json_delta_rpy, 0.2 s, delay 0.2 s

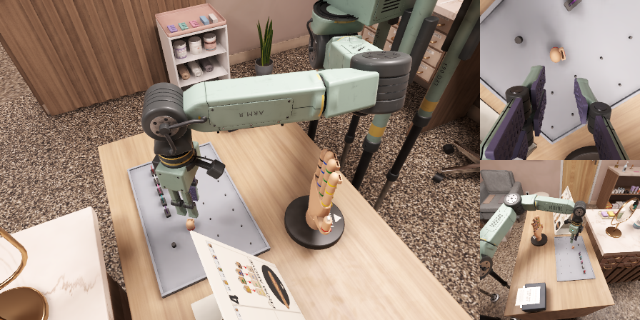R 746 199 112, -1 -1 -100, -67 -74 1, 29. Base. Camera 815 594 658, -30 -61 -74, -88 47 -3

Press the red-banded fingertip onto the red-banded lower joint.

{"arm": {"position": {"x": 0.1, "y": -0.1, "z": -0.9}}}
